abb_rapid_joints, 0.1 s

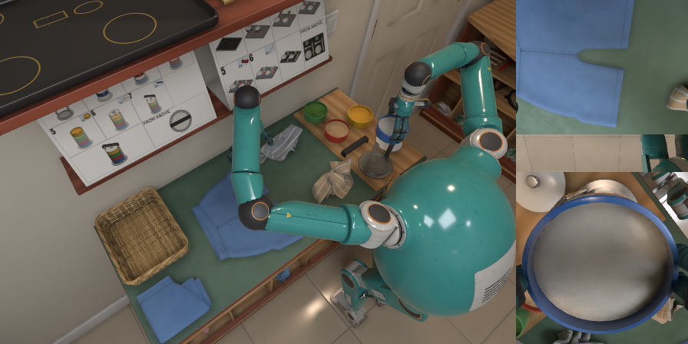R joints 125 69 -59 130 122 -99 -49, 329 -127 244, 1 -1 -100, -80 60 -1, 102, tips 0 -61 146, 12 58 147, -12 58 147. L joints 113 88 -57 90 -74 115 -55, 484 368 288, -1 0 -100, 0 -100 0, 126, tips 0 75 145, 12 -74 147, -12 -74 147. Torso joints 398. Base. Camera -90 689 1148, 48 -29 -83, -55 -84 -3
T_ROB_R: MoveAbsJ [125.5,68.6,-59.4,129.6,121.5,-99.0,-48.9], vmax, fine, tool0;
T_ROB_R: g_MoveTo 102.4;
T_ROB_R: Set_thumb [0.0,-61.5,145.9];
T_ROB_R: Set_index [11.5,57.9,146.8];
T_ROB_R: Set_middle [-11.5,58.1,146.8];
T_ROB_L: MoveAbsJ [113.2,87.5,-56.7,90.5,-74.1,114.9,-55.2], vmax, fine, tool0;
T_ROB_L: g_MoveTo 126.1;
T_ROB_L: Set_thumb [0.0,75.1,145.4];
T_ROB_L: Set_index [11.5,-74.1,146.5];
T_ROB_L: Set_middle [-11.5,-74.1,146.5];
Set_torso [397.6];
Set_base [0.0,0.0,0.0];

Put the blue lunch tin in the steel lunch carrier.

T_ROB_R: MoveAbsJ [125.0,68.6,-60.0,130.1,120.9,-98.3,-48.8], vmax, fine, tool0;
T_ROB_R: g_MoveTo 87.3;
T_ROB_R: Set_thumb [0.0,-34.5,146.4];
T_ROB_R: Set_index [11.5,36.7,147.0];
T_ROB_R: Set_middle [-11.5,36.7,147.9];
T_ROB_L: MoveAbsJ [113.0,87.5,-56.8,90.6,-74.2,114.7,-55.2], vmax, fine, tool0;
Set_torso [398.6];
Set_base [-0.2,0.1,0.0];
